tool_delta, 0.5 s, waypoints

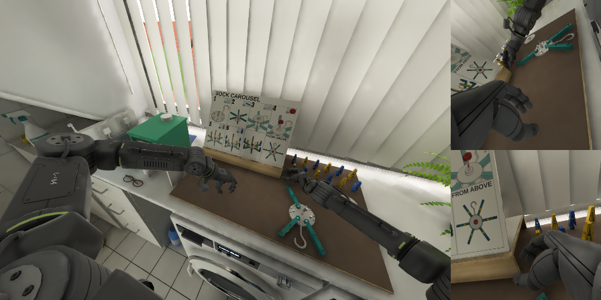R 275 519 470, -63 57 52, 64 0 77, 24, tips 13 21 104, 20 58 105, 5 58 105, -8 34 56, -18 33 50. L 2 491 364, 1 100 -1, -95 1 -32, 25, tips 12 -20 104, 20 -58 105, 5 -58 105, -8 -34 56, -18 -33 50. Base. Head 24 38. Camera 573, 0 62 78, 100 0 0

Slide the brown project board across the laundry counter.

R502502535500500500501t500500500i500500500m500500500r500501500l500500499 L500500500500500500501t500501500m500500500r500500500l500500500 B500500500
